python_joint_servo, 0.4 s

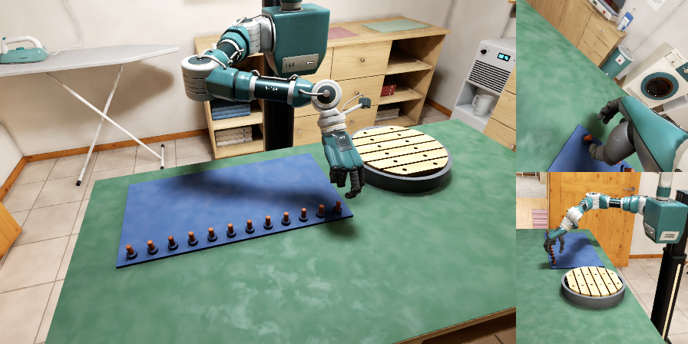R joints 87 35 -93 97 54 -67 64, 622 -50 99, 0 0 -100, 100 9 0, 45, tips 15 16 125, 24 77 126, 7 77 126, -10 41 66, -22 39 59. Torso joints 656. Base. Camera 1127 -379 586, -78 17 -61, 24 97 -4
arm.servo_j([1.515, 0.612, -1.615, 1.689, 0.941, -1.176, 1.123])
arm.gripper.move(0.045)
arm.move_thumb(0.015, 0.016, 0.125)
arm.move_index(0.024, 0.077, 0.126)
arm.move_middle(0.007, 0.077, 0.126)
arm.move_ring(-0.010, 0.041, 0.066)
arm.move_little(-0.022, 0.039, 0.059)
torso.move(0.656)
base.move(0.000, 0.000, 0.000)

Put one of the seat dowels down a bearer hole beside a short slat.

arm.servo_j([1.454, 0.632, -1.632, 1.680, 0.875, -1.119, 1.136])
arm.move_middle(0.007, 0.077, 0.125)
arm.move_little(-0.021, 0.039, 0.059)
torso.move(0.657)
